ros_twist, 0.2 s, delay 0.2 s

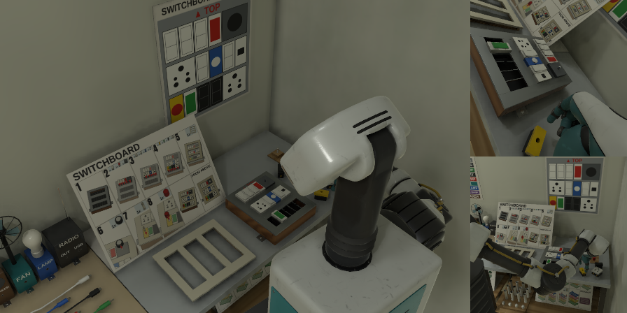R 469 -494 58, 0 0 -100, 79 62 0, 36, tips 15 12 124, 15 81 126, 6 44 74, -10 40 66, -22 39 60. Base. Camera -253 372 1051, 63 -46 -63, -59 -81 0

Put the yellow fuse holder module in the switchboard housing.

twist: {linear: {x: 0.006, y: -0.002, z: -0.022}, angular: {x: 0.00, y: 0.00, z: 0.02}}
gripper: {position: 0.035}
thumb: {thumb_x: 0.000, thumb_y: 0.000, thumb_z: 0.000}
index: {index_x: 0.000, index_y: 0.000, index_z: 0.000}
middle: {middle_x: 0.000, middle_y: 0.000, middle_z: 0.000}
ring: {ring_x: 0.000, ring_y: 0.000, ring_z: 0.000}
little: {little_x: 0.000, little_y: 0.000, little_z: 0.000}
cmd_vel: {linear: {x: 0.000, y: 0.000}, angular: {z: 0.00}}
